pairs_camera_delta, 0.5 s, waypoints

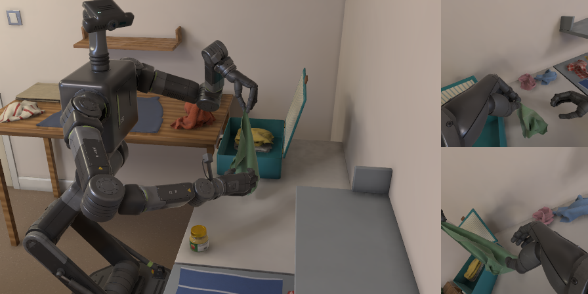R 69 81 1578, 15 -24 96, 99 7 -14, 36, tips 15 21 124, 21 72 125, 4 72 125, -12 72 121, -28 74 109. L 89 -129 1620, 4 100 9, -99 2 14, 0, tips 15 -42 124, 21 -52 126, 3 -45 124, -13 -47 122, -28 -49 109. Base. Camera 951, 0 -90 -44

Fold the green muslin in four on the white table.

R: position x=+0 y=+0 z=+0 grip=-1 thumb thumb_x=+0 thumb_y=+0 thumb_z=+0 index index_x=+0 index_y=+0 index_z=+0 middle middle_x=+0 middle_y=+0 middle_z=+0 ring ring_x=+0 ring_y=+0 ring_z=+0 little little_x=+0 little_y=-1 little_z=+0 | L: position x=+0 y=+0 z=+0 grip=+1 thumb thumb_x=+7 thumb_y=-40 thumb_z=-24 index index_x=-3 index_y=+26 index_z=-12 middle middle_x=+3 middle_y=+10 middle_z=-5 ring ring_x=+0 ring_y=+0 ring_z=+0 little little_x=+0 little_y=+0 little_z=+0 | base forward=+0 left=+0 turn_left=+0.0
